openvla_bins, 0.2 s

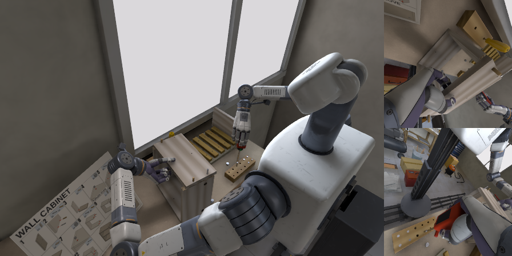R 238 58 1227, -5 81 59, -12 58 -80, 36, tips 13 19 124, 20 69 126, 4 70 126, -13 59 121, -28 63 109. L -79 144 1045, 90 -26 36, 4 -76 -65, 26, tips 15 -26 124, 24 -67 125, 6 -67 125, -10 -40 66, -21 -40 59. Base. Camera 1031, 4 -77 -64

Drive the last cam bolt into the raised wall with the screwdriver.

128 129 128 128 128 128 55 128 128 128 128 128 128 128 128 128 128 128 128 128 128 128 128 128 128 128 128 128 70 128 128 128 128 128 128 128 128 128 128 128 128 128 128 128 128 128 128
